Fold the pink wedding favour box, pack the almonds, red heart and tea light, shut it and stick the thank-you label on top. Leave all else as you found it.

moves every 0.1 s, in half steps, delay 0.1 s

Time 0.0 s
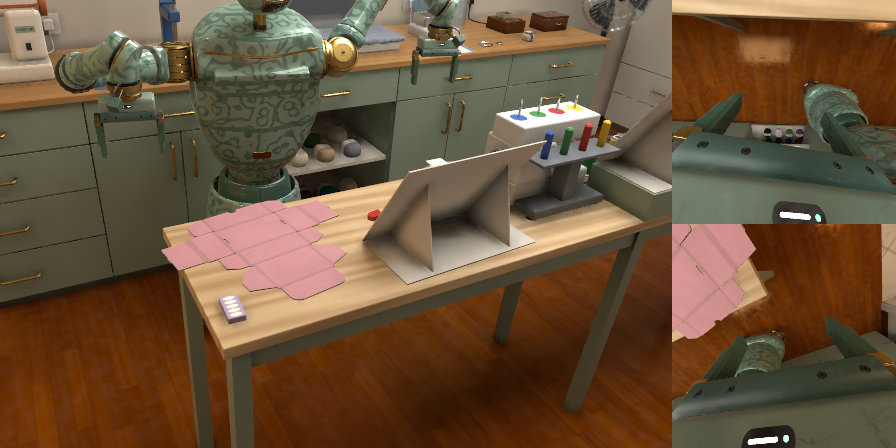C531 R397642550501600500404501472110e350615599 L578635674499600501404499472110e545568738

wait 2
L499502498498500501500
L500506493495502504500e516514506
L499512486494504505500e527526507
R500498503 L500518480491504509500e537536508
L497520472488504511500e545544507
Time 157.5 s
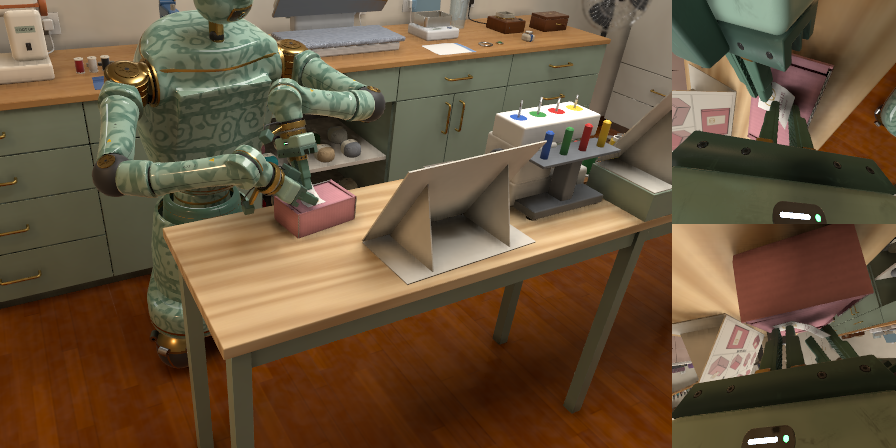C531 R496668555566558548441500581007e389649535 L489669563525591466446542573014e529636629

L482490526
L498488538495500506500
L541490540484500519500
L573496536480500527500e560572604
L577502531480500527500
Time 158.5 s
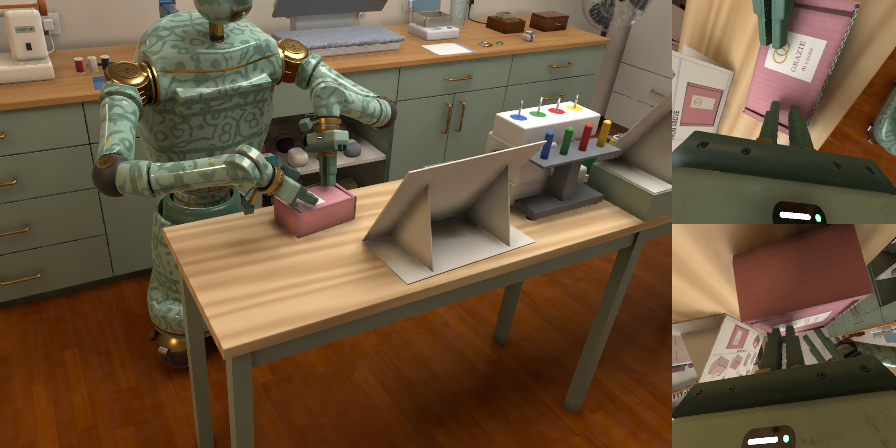C531 R496668555566558548441501581007e389649535 L503671573506587452438541567015e540651654

R485508521493500497500
R485508521
R485508521 L500504497
R485508521498500501500
R485508521
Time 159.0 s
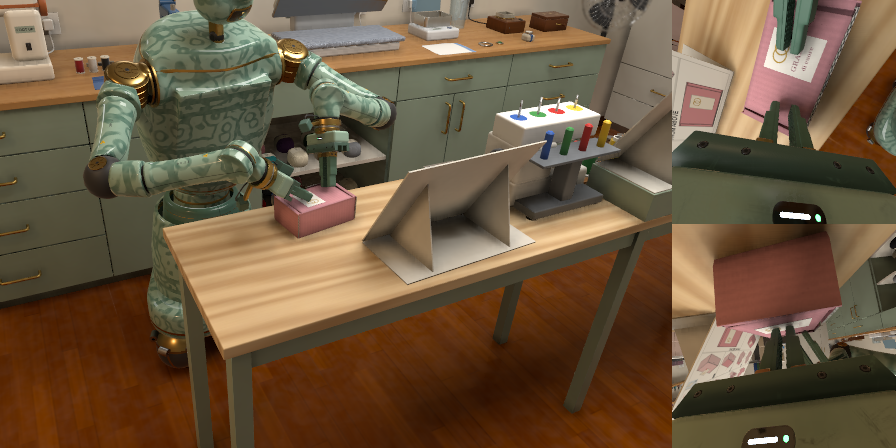C531 R492669561568558545441506581007e383651535 L503671573506587452438541567014e540651654

R484508519
R485508521
R487496517
R493476507
R490452493501500502500 L505482504501500502500
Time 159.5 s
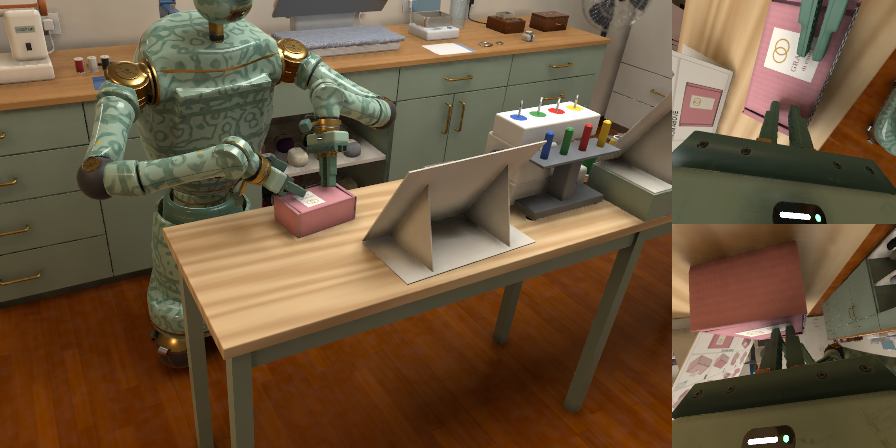C531 R488668566568559545441506581008e381650534 L503671573506588452438541567014e540651653

R473438480 L514444512504502505500
R459432468504500502507 L531418529510504507500
R449430460505500504500 L549418551517506513500
R448432459505500504511 L562428562522508516508e528438549
R449434460505498504500 L564434562523508518500e522444548
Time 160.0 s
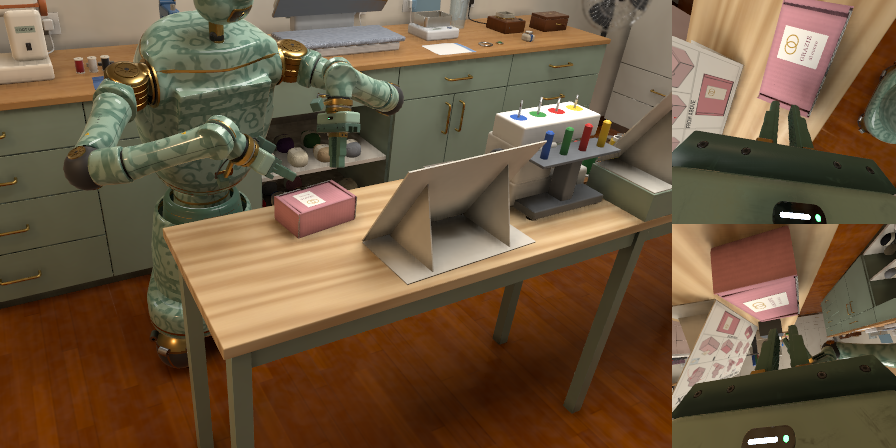C531 R479652558566559546442503581023e373641532 L511656581498592460437530572014e546636660

R459448468504498502508 L551448550519506513507e516454536
R478472484 L525472528
R493492493501500502500 L510492510504500502500
L502498503
hold
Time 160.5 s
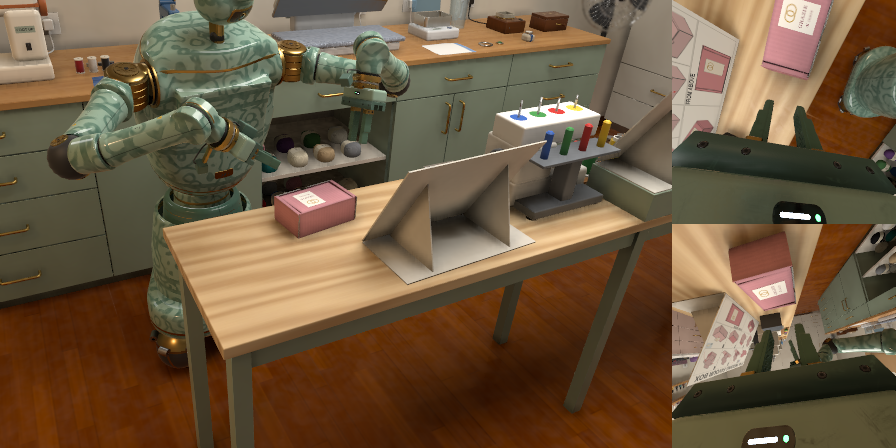C531 R472644552565559548441500581031e369637531 L520647589490595470438517576030e549630665

hold
hold
hold
hold
hold
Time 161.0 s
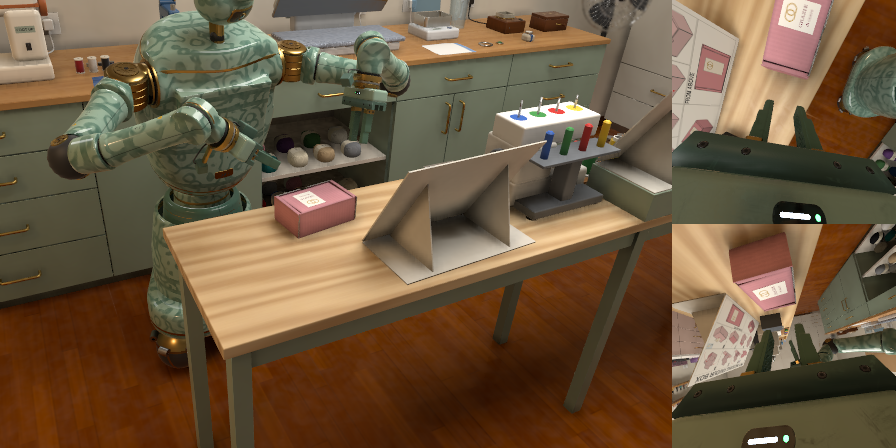C531 R473644552565559548441500581031e369637531 L520647589490595470438517576030e549630665

hold
hold
hold
hold
hold
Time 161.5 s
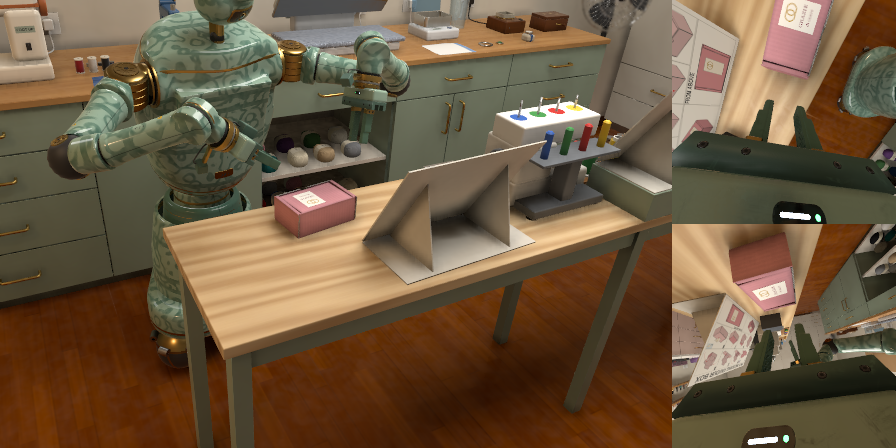C531 R473644552565559548441500581031e369637531 L520647589490595470438517576030e549630665

done
